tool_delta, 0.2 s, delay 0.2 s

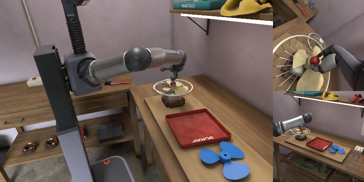R 169 432 952, 0 100 1, 2 -1 100, 15, tips 13 19 105, 12 58 106, 5 36 62, -9 34 55. Camera 588, -4 44 90, 100 9 0

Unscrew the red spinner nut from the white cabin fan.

R500499500501500467485t501520494i503478493m500500496r500500497
